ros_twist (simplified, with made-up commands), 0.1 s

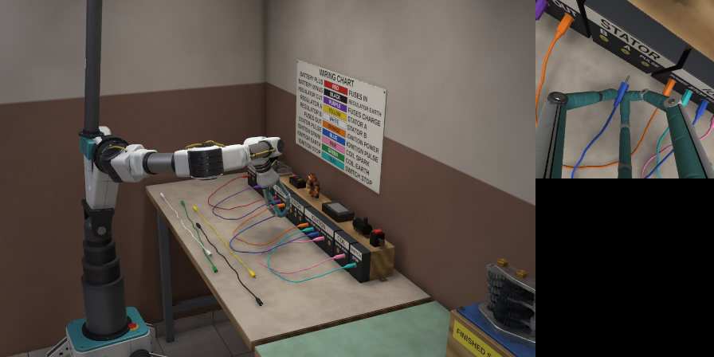R 617 -333 77, 35 -3 -94, -8 -100 0, 5, tips 0 -19 198, 5 1 200, -2 1 198. Base. Camera -430 -2183 997, 44 83 -34, 88 -47 0

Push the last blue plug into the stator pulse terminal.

twist: {linear: {x: 0.054, y: -0.011, z: -0.058}, angular: {x: 0.00, y: 0.01, z: -0.02}}
gripper: {position: 0.020}
thumb: {thumb_x: 0.000, thumb_y: 0.000, thumb_z: 0.000}
index: {index_x: 0.000, index_y: 0.000, index_z: 0.000}
middle: {middle_x: 0.000, middle_y: 0.000, middle_z: 0.000}
cmd_vel: {linear: {x: 0.000, y: 0.000}, angular: {z: 0.00}}
